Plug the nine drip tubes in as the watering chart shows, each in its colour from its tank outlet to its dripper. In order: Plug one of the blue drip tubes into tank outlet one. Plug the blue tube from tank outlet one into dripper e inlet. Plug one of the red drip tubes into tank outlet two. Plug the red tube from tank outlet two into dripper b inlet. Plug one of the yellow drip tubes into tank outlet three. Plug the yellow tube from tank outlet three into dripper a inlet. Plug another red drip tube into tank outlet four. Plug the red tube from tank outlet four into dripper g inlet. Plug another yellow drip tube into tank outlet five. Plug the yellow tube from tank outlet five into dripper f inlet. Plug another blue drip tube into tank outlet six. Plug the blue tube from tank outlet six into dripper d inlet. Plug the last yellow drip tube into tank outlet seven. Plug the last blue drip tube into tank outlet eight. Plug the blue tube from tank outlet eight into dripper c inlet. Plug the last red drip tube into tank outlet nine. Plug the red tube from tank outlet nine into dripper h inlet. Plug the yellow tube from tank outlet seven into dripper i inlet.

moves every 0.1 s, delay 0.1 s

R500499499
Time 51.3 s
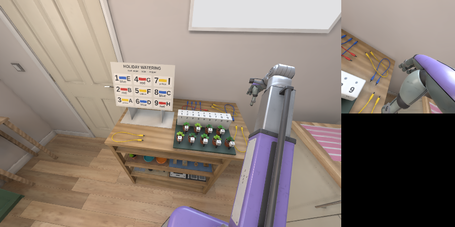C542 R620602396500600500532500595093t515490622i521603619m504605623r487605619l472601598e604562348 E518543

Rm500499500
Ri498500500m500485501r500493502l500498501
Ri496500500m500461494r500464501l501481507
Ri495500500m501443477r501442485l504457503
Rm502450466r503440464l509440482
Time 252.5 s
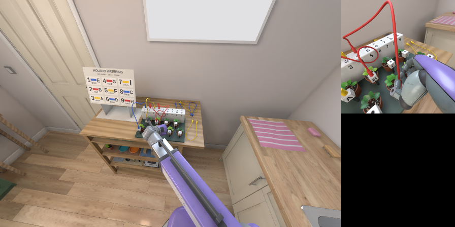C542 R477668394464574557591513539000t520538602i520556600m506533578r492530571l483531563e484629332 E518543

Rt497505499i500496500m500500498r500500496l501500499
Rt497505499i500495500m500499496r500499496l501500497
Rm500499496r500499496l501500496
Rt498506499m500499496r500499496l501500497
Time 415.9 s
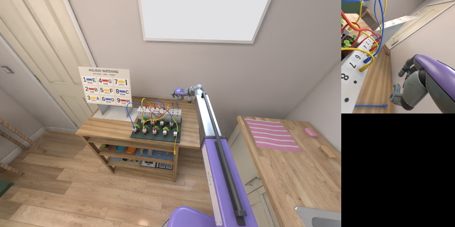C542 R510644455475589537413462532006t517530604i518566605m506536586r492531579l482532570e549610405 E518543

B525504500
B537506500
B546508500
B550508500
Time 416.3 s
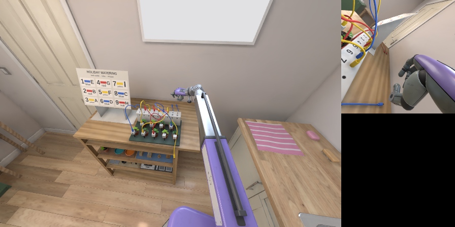C542 R510644455475589537413462532006t517530604i518566605m506536586r492531579l482532570e549610406 E518543

B550508500
B547508500
B539507500
B530505500
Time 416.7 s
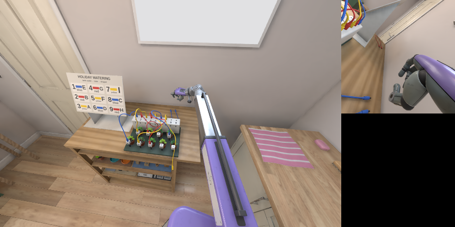C543 R510644454475589537413462533006t517530604i518566605m506536586r492531579l482532570e548610404 E518543

B517503500
hold
hold
hold
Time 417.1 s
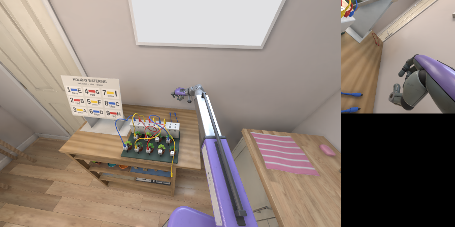C543 R510644454475589537413462532006t517530604i518566605m506536586r492531579l482532570e548610403 E518543

hold
hold
hold
hold
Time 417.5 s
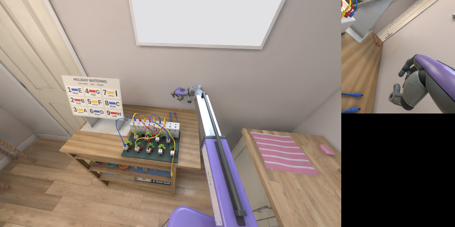C542 R510644455475589537413462532006t517530604i518566605m506536586r492531579l482532570e549610405 E518543

R501505500504498497500
R500513501508495494500
R500521502512493492500
R500525502515491491500
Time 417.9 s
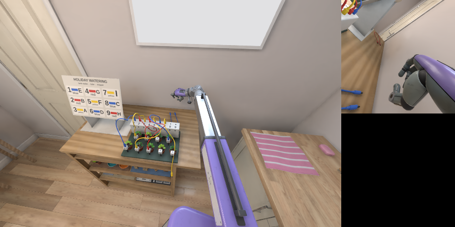C542 R510647455477588541411464528006t517530604i518566605m506536586r492531579l482532570e548612405 E518543

R501526502516491490500
R500527503516491489500
R500527503516491489500
R500528503515491489500
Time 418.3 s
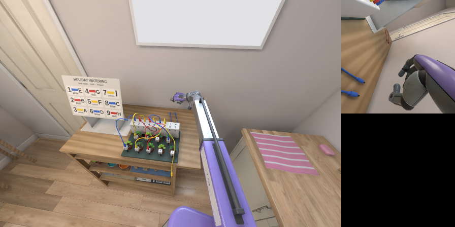C542 R510657457483581556404473510006t517530604i518566605m506536586r492531579l482532570e547622404 E518543

R501527503515491489500
R501528503516491489500
R501531502515491490500
R501535502513492491500
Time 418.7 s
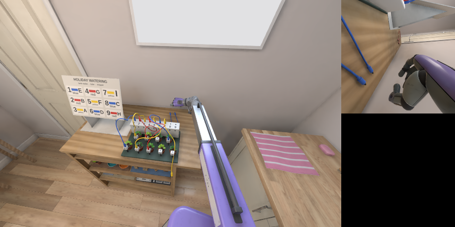C542 R510670460486568572401489492006t517530604i518566605m506536586r492531579l482532570e545636403 E518543

R501533501
R501528500503498498500
R501516499
hold
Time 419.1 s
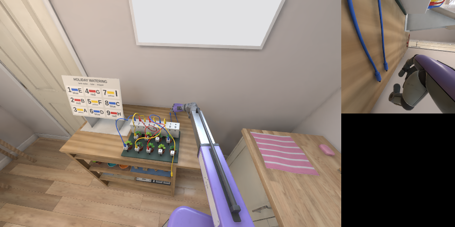C542 R511682461486562577401496485006t517530604i518566605m506536586r492531579l482532570e545646404 E518543

hold
R500498498
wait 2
R500509500
R500520500
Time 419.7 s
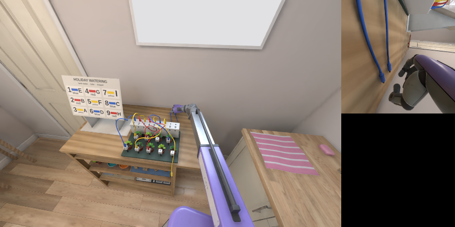C542 R510683461486562577401496485006t517530604i518566605m506536586r492531579l482532570e545646404 E518543

R500524500
R500519499
R501515499
R501512498
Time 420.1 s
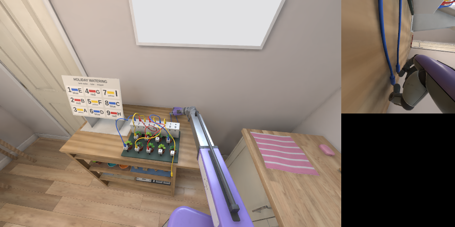C542 R510692461486562577401496485006t517530604i518566605m506536586r492531579l482532570e545654404 E518543

R501507498
Rt501499501
R500501499
Rt501503501i500497500
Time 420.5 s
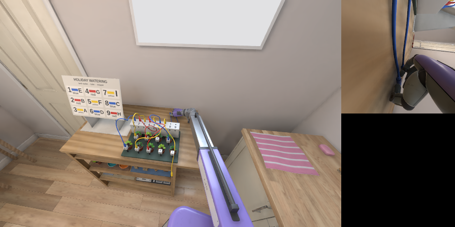C542 R510694461486562577401496485006t516530603i518566605m506536586r492531579l482532570e545656404 E518543

Rt502504501i501496500
hold
Rt502503500i501495499
hold
Ri501495499
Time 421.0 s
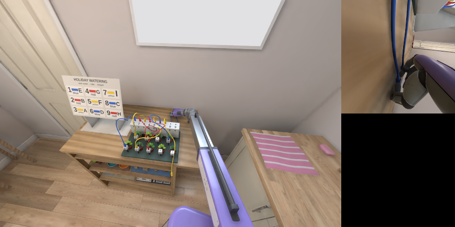C542 R510694461486562577401496485002t516533604i518564605m506536586r492531579l482532570e545656404 E518543

Rt501502500i501495499
Rt501502500
Rt501503500i501495499
Rt501503500
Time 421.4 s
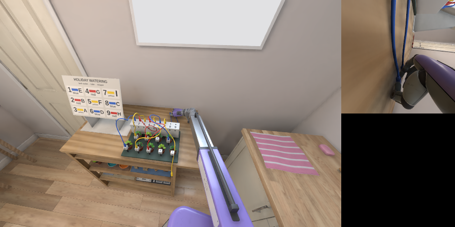C542 R510694461486562577401496485000t517536604i518562605m506536586r492531579l482532570e545656404 E518543

Rt501500500
Rt501502498i501495497r500500499
Rt502510493i503487492m500499496r500499496l501499497
Rt503518488i504481486m500498496l501499496
R502499499t503519488i504480486m500498496r500499496l502499496
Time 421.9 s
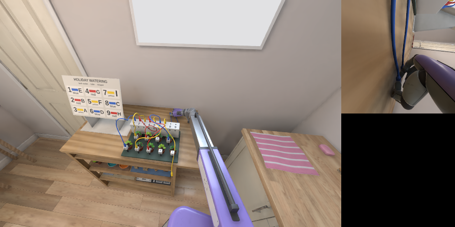C542 R510694461486562577401496485000t517537603i519561604m506536586r492531578l482532570e545656404 E518543

R502495499t503520488m500498496r500499496l502499496
R501486500t503520487i503482488m500498496r500499496l501499496
R500477499t503519487i503484489m500499496r500499496l501499496
R500470498500501500500t502514490i502487492m500499496r500499496l501499496
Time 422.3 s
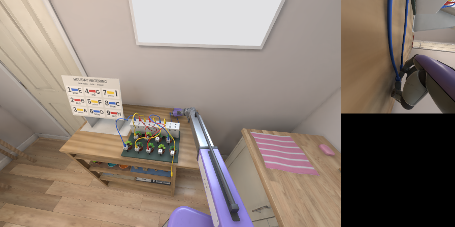C542 R510692461486562577401496485000t517537604i519559603m507533580r492530573l484531564e545654404 E518543

R501467497t502510493i501491495m500499496r500499496l501500496
R502464497497502502500t502509494i501492496m500499496r500499496
R504465494494503504500m500499496r500499496
R505463492492504505500m500500496r500500496l500501499
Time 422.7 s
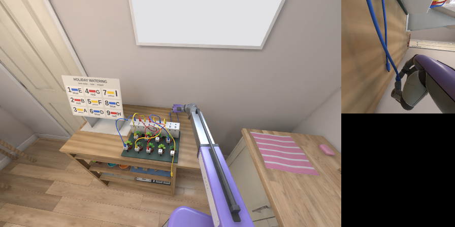C542 R511679460487564575401495487000t517537604i519559604m507532575r492528568l484530558e545640403 E518543

R506461491492505506500
R506455490491505506500
R507447490490506507500m500500498r500500497
R508441488488507508500
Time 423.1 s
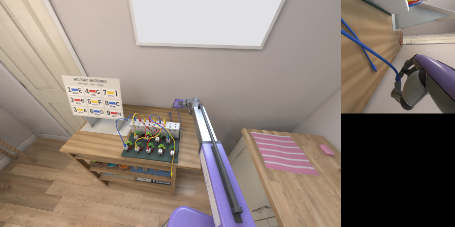C542 R512665457486571569401487494000t517537603i520559604m507532571r492528566l484531557e547629401 E518543

R509439487486508509500
R509439486485508510500t501512493i501490494
R509439486484509511500t502514491i502488493
R510440485484509511500t503516489i503486491
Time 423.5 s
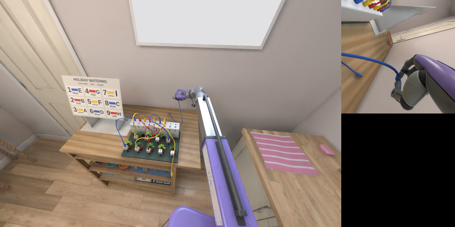C542 R516639451483582555404474510000t517537603i519559604m507532570r492528565l484531557e552603399 E518543

R510439485484509510500t503518488i503484490
R511441485484509510500t503520486i504483488
R512443485484509510500t503521485i504482487
R516449483485509510500
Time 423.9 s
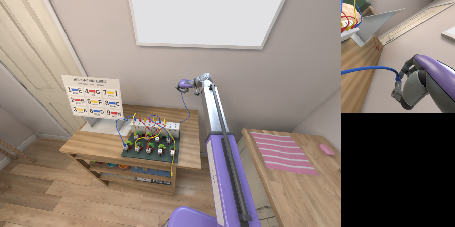C542 R519619446478589540410466526000t517537604i519559604m507532570r492528565l484531557e555588397 E518543

R520455480485510510500
R524463477484511509500
R527469476484511509500
R530474475484512508500
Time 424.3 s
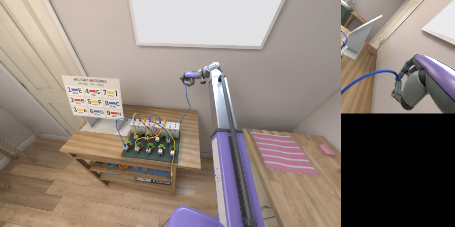C542 R527600437470593522421463548000t517537604i519559604m507532570r492528565l484531557e565570391 E518543

R531479474485512507500
R534482472485512507500
R537488471485513507500
R535493473487512506500t504519486i503484490l500501500
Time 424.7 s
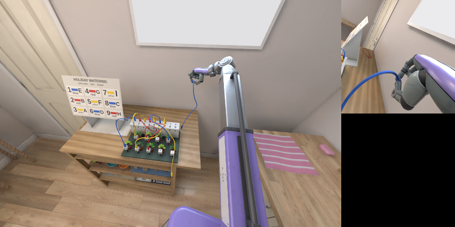C542 R539592427463592509435467568000t517537604i519559604m507532570r492528565l484531557e576564381 E518543

R528497478490509504500t504521484i504482488l500501500
R522498483492506503500l500500501
R519499485493506502500t503517487i503486491r499500498l500499500
R518499486494506502500t503513491i502490495m500500499r499500497l500500499
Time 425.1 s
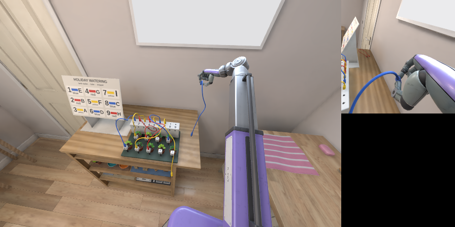C542 R548591419458591502445473579000t517537604i519559604m507532570r492528564l483532556e582564376 E518543

R516499487495505502500t502510493i501493497
R512498491496503501500r500500499l501500500
Ri502492496l501500501
R502499497499500500500
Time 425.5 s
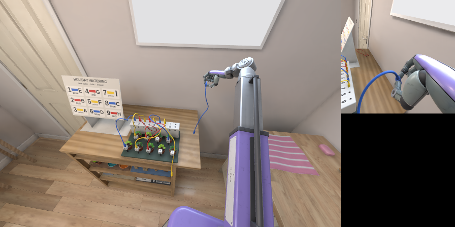C542 R555591415456590498451477584000t517537604i519559605m507532569r492528563l483531555e587563372 E518543

hold
hold
R500499499
hold
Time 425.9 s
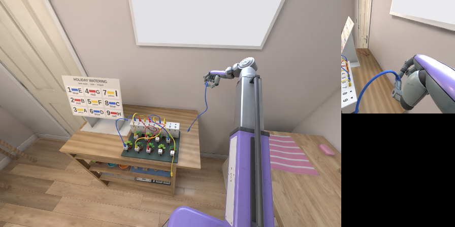C542 R555591414456590497451478585000t517537603i520559605m507532569r492528563l483531556e587563371 E518543

hold
R500499499
hold
hold
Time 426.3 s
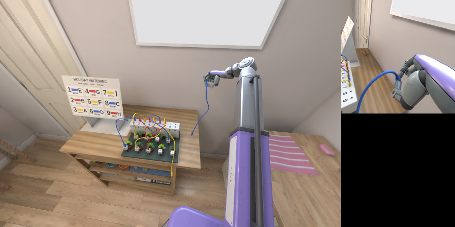C542 R555591414456590497451478584000t517537603i520559605m507532569r492528563l483531556e587563372 E518543

hold
hold
hold
hold
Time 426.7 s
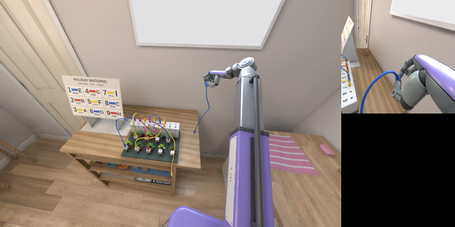C542 R555591415456590497451478584000t517537603i520559605m507532569r492528563l483531556e587563372 E518543

hold
hold
hold
hold
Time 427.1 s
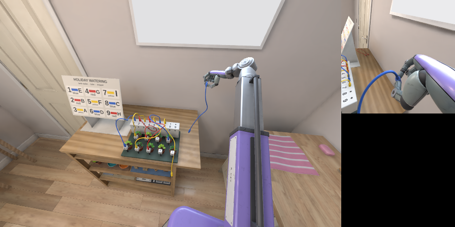C542 R555591414456590497451478584000t517537603i520559605m507532569r492528563l483531556e587563372 E518543

hold
hold
hold
hold
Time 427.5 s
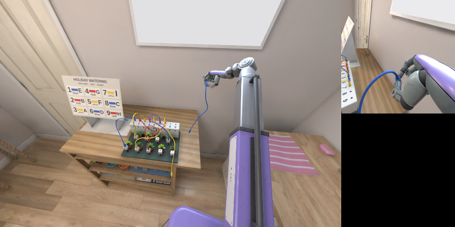C542 R555591414456590497451478584000t517537603i520559605m507532569r492528563l483531556e587563372 E518543

hold
hold
hold
hold
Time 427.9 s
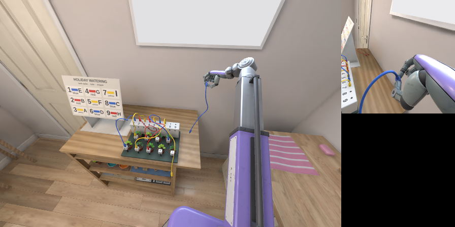C542 R555591414456590497451478584000t517537603i520559605m507532569r492528563l483531556e587563372 E518543

hold
hold
Rt503510494m500500501r500501499
hold
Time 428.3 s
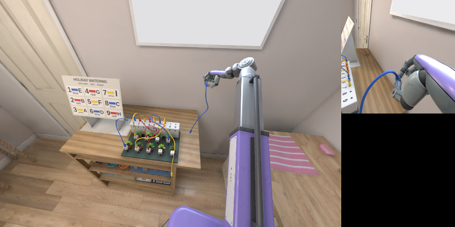C542 R555591414456590497451478584000t517537603i520559605m507532569r492528563l483531556e587563372 E518543

hold
hold
hold
B493499500
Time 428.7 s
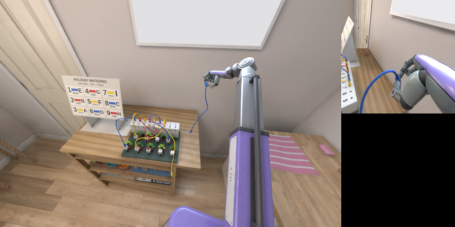C542 R555591414456590497451478584000t518537603i520559605m507532570r492529563l483531556e587563372 E518543

B481496500
B466494500
B454492500
B446490500
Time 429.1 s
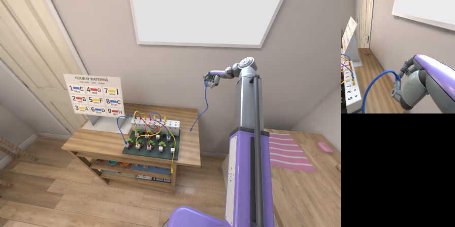C543 R554591414456590497451478584000t518537603i520559605m507532570r492529563l483531556e586563367 E518543

B443489500
B443489500
R501500500 B447490500
B455492500
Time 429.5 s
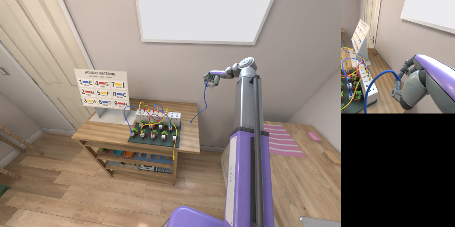C542 R555591414456590498451478584000t518537603i520559605m507532570r492529563l483531556e586563369 E518543

B466494500
B481497500
hold
hold
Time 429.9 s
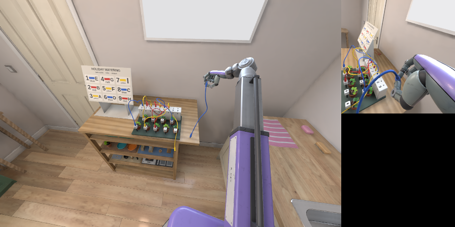C542 R555591415456590498451478584000t518537603i520559605m507532570r492529563l483531556e587564373 E518543

hold
hold
hold
hold
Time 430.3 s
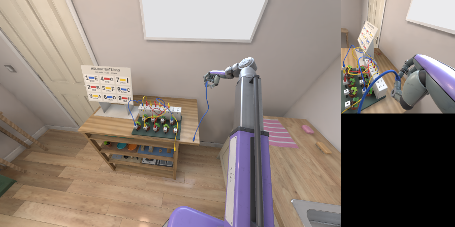C542 R555592414456590497451478584000t518537603i520559605m507532570r492529563l483531556e587563372 E518543

hold
hold
hold
hold
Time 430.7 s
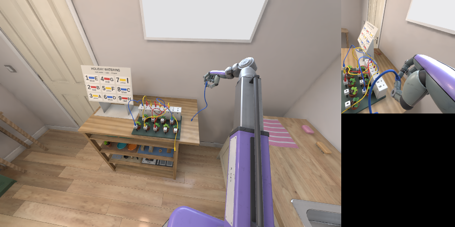C542 R555592414456590497451478584000t518537603i520559605m507532570r492529563l483531556e587563372 E518543

R500500497
R499504488497502501500
R498509477493504503500
R498512470491505504500
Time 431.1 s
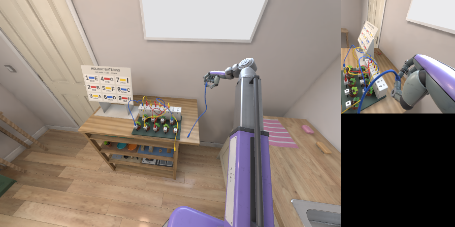C542 R554593412455589496453480586000t518537603i520559605m507532570r492529563l483531556e586565368 E518543

R498513469490506504500
R497514468490506504500
R497516465489506504500
R497521459487507504500
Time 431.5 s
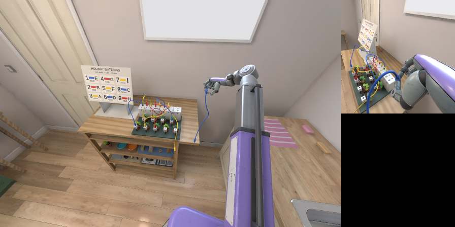C542 R553598401450586489460488591000t518537603i520559605m507532570r492529563l483531556e585569361 E518543

R497527456486508505500t502511493i501490494
R498535460487508505500t502513492i501488493l500500501
R499538470489507504500t503515490i502487491
R500536483491505503500t503517489i503485490
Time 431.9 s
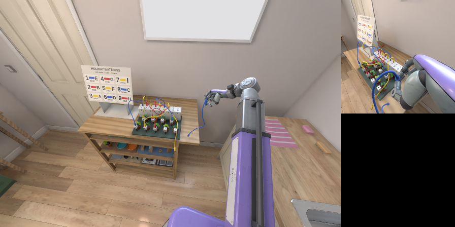C542 R551610384442579480471503596000t518537604i519559604m507532570r492529563l483531556e583582345 E518543

R500532494492504502500t503519487i504484489l501500501
R501526505494504502500t503521485i504483488
R500522514495503501500
R499522523496502501500t503519486i504484489
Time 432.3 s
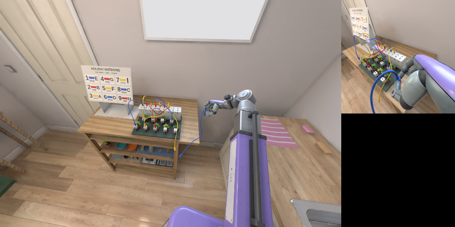C542 R551623383438574476477512597000t518537604i519558604m507532570r492529563l483531556e583591346 E518543

R498524531t503520485
R495524538499500501500t502518487i503485491
R492522544500499501500t503520485i504484489
R488519548500499501500t503521484i504483488
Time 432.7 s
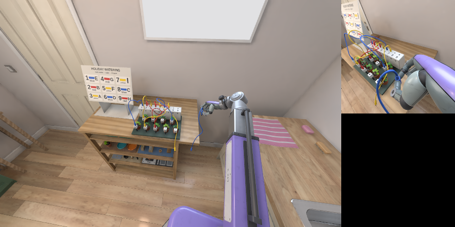C542 R550631393437573474477515596000t518537604i519559604m507532570r492529563l483531556e583597356 E518543

R485516549500499502500
R483515547500499502500
R480514544501499502500
R477516539501499501500
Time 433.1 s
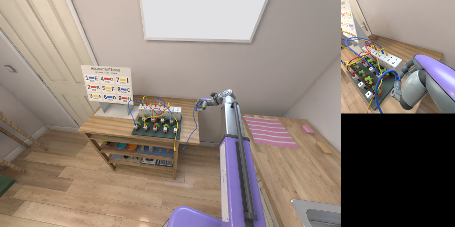C542 R543639415436571471474516595000t518537604i519559604m507532570r492529563l483531556e579605381 E518543

R474516535500499501500
R472518532500499501500
R470518530
R469518527501500501500
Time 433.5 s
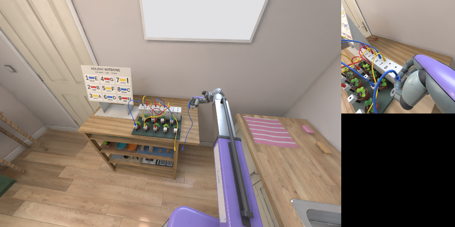C542 R534645428435570470472516595000t518537604i519559604m507532570r492529563l483531556e573610392 E518543

R470516524500500501500
R476512518
R483509513
R486507509t502519485i503484490
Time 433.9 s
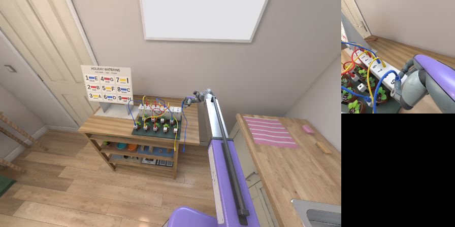C542 R522653439435569469471516595000t518537604i519559604m507532570r492529563l483531556e562617403 E518543

R487506508t501515489i502488493m500500499l501500500
R488505507t501511492i501493496l500500499
R490504506t502510493i499493496
R494502503i497492496l500500501
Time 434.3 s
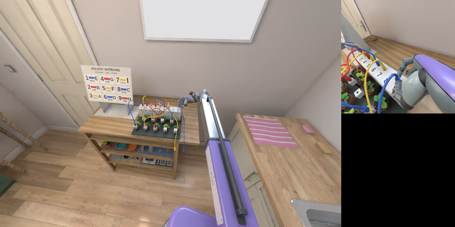C542 R516656442435569469472515595000t517538603i521559604m507532569r492529563l483531555e558620407 E518543

Rl501500501
hold
hold
hold
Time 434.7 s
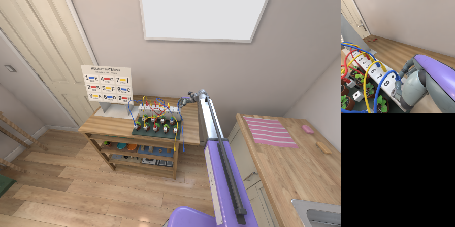C542 R515657443435569469472515595000t518538603i519560605m507532569r492529563l483531556e557620407 E518543

hold
R502498499
hold
hold
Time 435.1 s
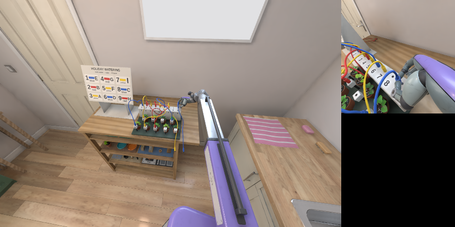C542 R515657443435569469472515595000t518537603i519560604m507532569r492529563l483531556e557620407 E518543

R501498498
hold
hold
hold
